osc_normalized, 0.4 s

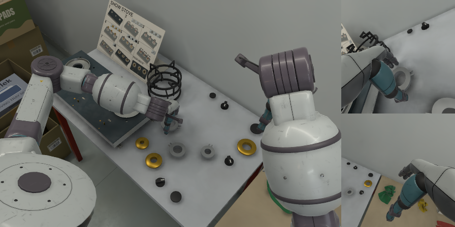R 717 -171 582, 0 0 -100, 100 0 0, 119, tips 21 -14 152, 30 130 154, 6 130 155. L 746 297 40, 1 2 -100, -84 -54 -2, 99, tips 21 1 153, 30 -118 155, 6 -118 155. Base. Camera 188 -366 1183, 40 48 -78, 77 -63 1

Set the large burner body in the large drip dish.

[0.000, 0.000, 0.000, 0.000, 0.000, 0.000, -1.00, 0.000, 0.000, 0.000, 0.000, 0.000, 0.000, 0.000, 0.000, 0.000, -0.001, -0.001, -0.054, 0.000, 0.000, 0.000, -0.41, 0.001, -0.046, 0.000, -0.001, 0.034, 0.000, 0.001, 0.039, 0.000, 0.000, 0.000, 0.000]
